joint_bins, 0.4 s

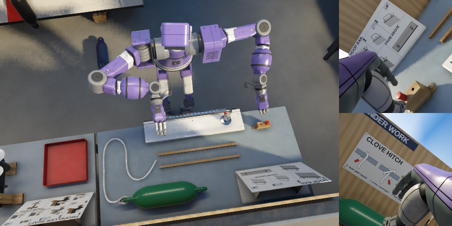R joints 132 55 -110 142 22 -82 99, 500 -136 361, 57 0 -82, 82 0 57, 48, tips 15 15 124, 21 78 125, 4 78 125, -13 79 121. L joints -66 75 58 115 21 -23 45, 400 489 136, 25 27 -93, -97 15 -21, 21, tips 15 -22 124, 15 -71 125, 7 -44 74, -10 -40 66. Torso joints 464. Base. Camera 936 -122 1689, -37 2 -93, 14 99 -3

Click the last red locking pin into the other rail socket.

129 128 129 128 129 128 128 127 128 128 128 128 128 128 128 128 128 128 128 128 123 158 137 94 186 132 36 55 128 128 128 128 128 128 128 128 128 128 128 128 127 128 128 128
